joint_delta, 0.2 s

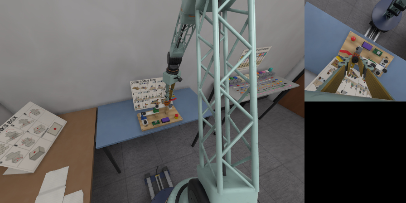R joints 15 35 110 0 34 -37, 719 -187 222, 0 0 -100, -38 93 0, 26. Torso joints 149. Base. Camera 60 184 826, 71 -23 -66, -31 -95 0

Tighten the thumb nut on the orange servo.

R500500500499500700474 B500500500
